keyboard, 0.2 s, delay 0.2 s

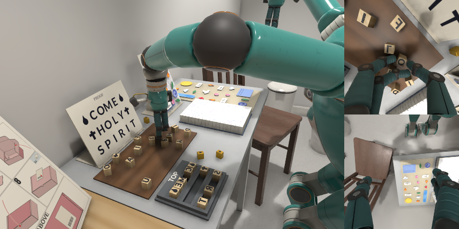R 383 180 995, 0 100 0, -47 0 -88, 126, tips 0 -75 146, 12 74 147, -12 74 147. L -55 412 662, 0 100 0, -22 0 98, 7, tips 0 19 146, 12 -20 146, -12 11 130. Base. Camera 1223, -2 47 88, 100 4 0

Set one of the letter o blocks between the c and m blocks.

L> x7 thumb 0 -1 0 index 0 4 -1
